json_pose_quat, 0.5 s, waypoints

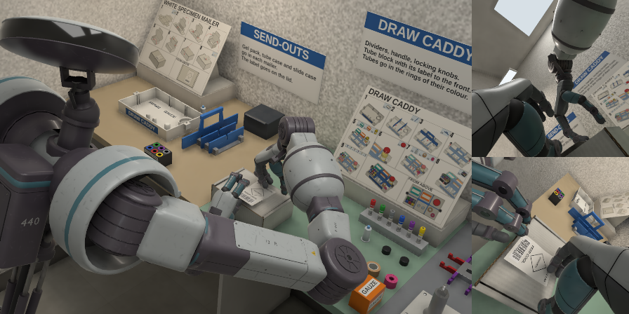R 710 -63 955, 18 -21 -96, 7 98 -20, 55, tips 22 20 153, 30 95 155, 6 96 154. L 577 -38 978, 93 31 -20, -20 -1 -98, 48, tips 21 -24 153, 30 -92 155, 5 -92 154. Base. Camera -387 -864 1963, 62 55 -56, 70 -72 7
{"right": {"position": [0.710, -0.063, 0.955], "rotation": [0.095, 0.023, 0.990, -0.105], "gripper": 0.055, "thumb": [0.022, 0.020, 0.153], "index": [0.030, 0.095, 0.155], "middle": [0.006, 0.096, 0.154]}, "left": {"position": [0.577, -0.038, 0.978], "rotation": [0.523, -0.616, 0.469, -0.357], "gripper": 0.048, "thumb": [0.021, -0.024, 0.153], "index": [0.030, -0.092, 0.155], "middle": [0.005, -0.092, 0.154]}, "base": [0.000, 0.000, 0.000]}

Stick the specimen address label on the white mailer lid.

{"right": {"position": [0.710, -0.064, 0.945], "rotation": [0.094, 0.023, 0.989, -0.116], "gripper": 0.061, "thumb": [0.021, 0.020, 0.153], "index": [0.031, 0.107, 0.155]}, "left": {"position": [0.583, -0.041, 0.947], "rotation": [0.337, -0.702, 0.571, -0.261], "gripper": 0.049, "thumb": [0.021, -0.023, 0.154], "middle": [0.006, -0.092, 0.154]}}
